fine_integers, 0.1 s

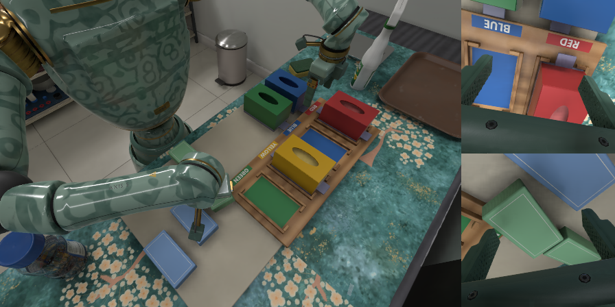R 488 -99 86, -25 18 -95, -59 -81 1, 95. L 505 341 136, 1 0 -100, -1 100 0, 99. Base. Camera 701 -209 609, -41 38 -83, 71 71 -2
48827,-9926,8576,-28659,9409,4579,9463,50454,34076,13564,-111,31319,76,9897,0,0,0

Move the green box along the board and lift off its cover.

48834,-9941,8589,-28663,9412,4561,9463,45931,31479,13508,-119,31413,-22,9897,1,12,2
